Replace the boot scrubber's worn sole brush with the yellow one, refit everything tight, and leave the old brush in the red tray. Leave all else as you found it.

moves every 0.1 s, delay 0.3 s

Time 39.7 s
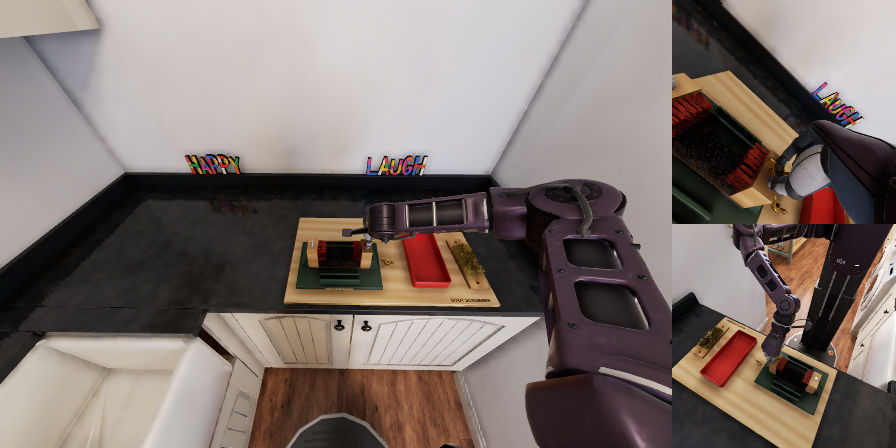C544 R521622355500600500504500600007t512524605i513552606m505536563r491534555l482533550e575551302

R501478498i502486495m500500497r500500498l501500498
R509478491r500500498
R520486483m500500497r500500498l500500498
R530499476t503510497i501490497r500500498l500500498
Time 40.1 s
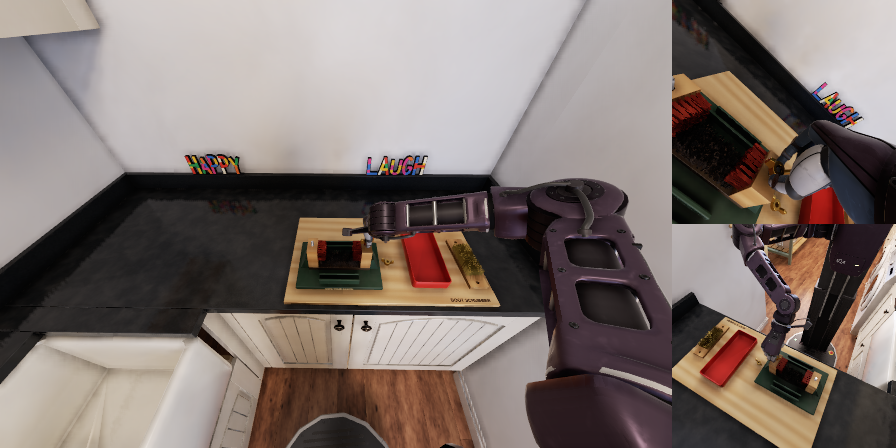C544 R521621355500600500504500600004t512527604i515551605m505537560r491534553l483533548e575550301

R536512471t502506498i500494498m500500497r500500498
R535525472r500501498l500501498
R530534475m500501499l500501499
R523542481
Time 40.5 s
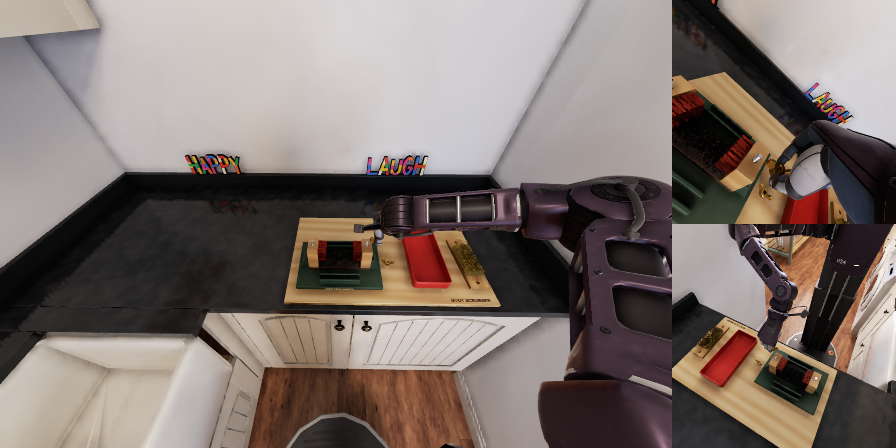C544 R529615350500600500504500600004t512527604i513552605m505537556r492534551l482533546e584547296

R516546486e506522493
R510548491e499525499
R504545495e498529499
R501533498t502508498i501492498r500501500l500501500e497525499
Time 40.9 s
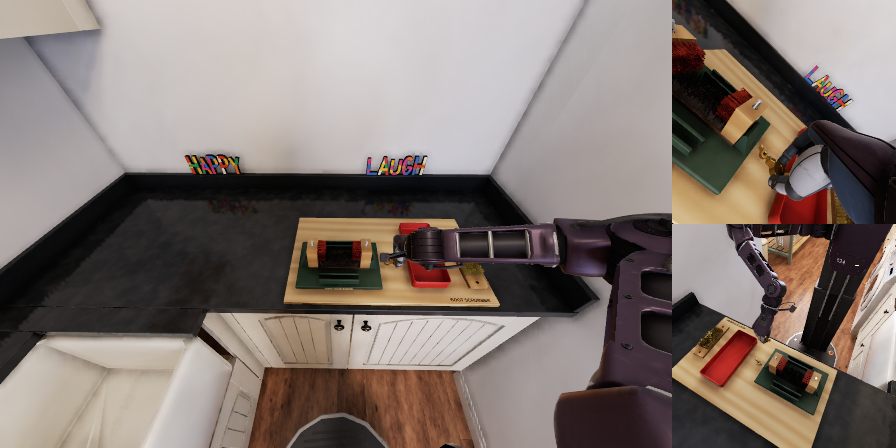C544 R541628340500600500504500600006t513526604i513552605m505537554r492534549l482534544e593554287

R500521498t502510497i502491497r500501499l500501499
R499510499i502490497m500500499
R499505499r500501499
hold
